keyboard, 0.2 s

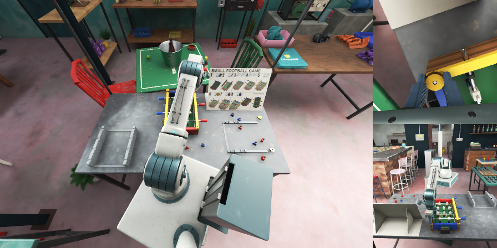R 63 714 798, -1 100 1, -23 1 -97, 25. Base. Head -67 56. Camera 812, 0 83 56, 100 0 0

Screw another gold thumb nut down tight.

> d1 e25 x9
